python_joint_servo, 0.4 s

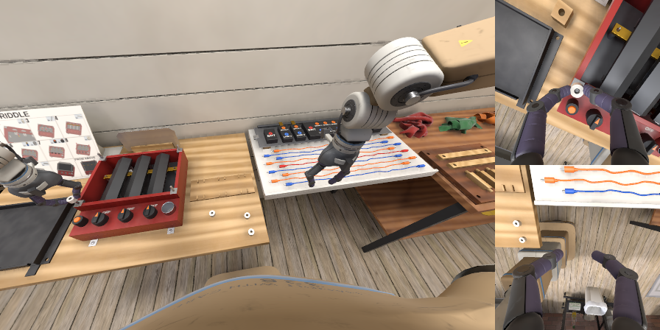R joints 125 37 -126 125 -64 15 -97, 328 -270 1049, -1 0 -100, -1 -100 0, 45, tips 0 -31 146, 0 30 146. L joints 105 58 -124 78 -63 4 -129, 437 521 971, 15 9 -98, 50 -87 0, 14, tips 0 15 145, 0 -16 146. Torso joints 592. Base. Camera 93 -10 1456, 63 -10 -77, -15 -99 0
right.servo_j([2.182, 0.654, -2.202, 2.176, -1.110, 0.260, -1.701])
right.gripper.move(0.045)
right.move_thumb(0.000, -0.031, 0.146)
right.move_index(0.000, 0.030, 0.146)
left.servo_j([1.833, 1.008, -2.172, 1.370, -1.103, 0.063, -2.245])
left.gripper.move(0.014)
left.move_thumb(0.000, 0.015, 0.145)
left.move_index(0.000, -0.016, 0.146)
torso.move(0.592)
base.move(0.000, 0.000, 0.000)

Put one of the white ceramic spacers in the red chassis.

right.move_index(0.000, 0.030, 0.147)
left.servo_j([1.799, 1.004, -2.173, 1.362, -1.072, 0.056, -2.243])
left.gripper.move(0.000)
left.move_thumb(0.000, -0.001, 0.139)
left.move_index(0.000, 0.008, 0.135)
